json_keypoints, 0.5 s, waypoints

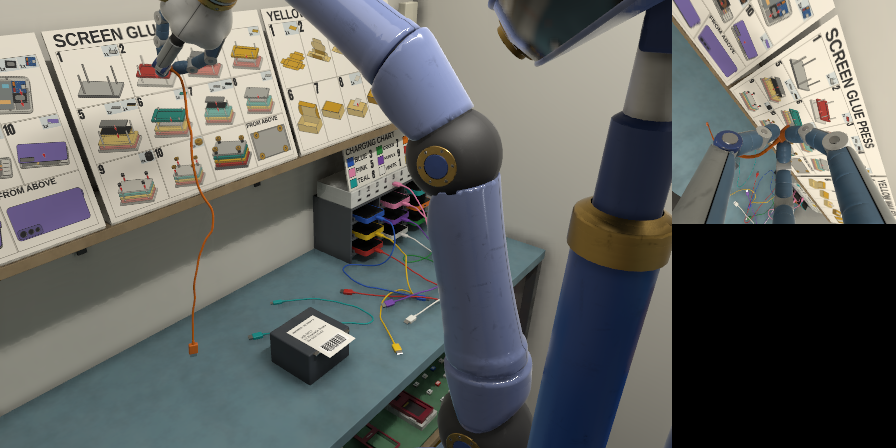R 574 37 613, 76 -1 -65, 32 -87 38, 9, tips 0 -14 146, 9 5 143, -12 7 146. Base. Camera -123 492 759, 58 -68 -45, -76 -65 0
{"arm": {"points": [483.3, 38.8, 691.2, 569.7, 50.2, 607.5, 579.0, 24.6, 618.8], "thumb": [0.0, -14.1, 146.1], "index": [8.8, 5.0, 143.5], "middle": [-12.2, 6.6, 146.3]}, "base": [0.0, 0.0, 0.000]}

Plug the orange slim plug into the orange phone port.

{"arm": {"points": [483.3, 38.8, 691.2, 571.2, 46.1, 609.3, 577.5, 28.7, 617.0], "thumb": [0.0, -10.5, 144.6], "index": [8.4, 5.0, 144.3], "middle": [-8.0, 1.1, 143.2]}}
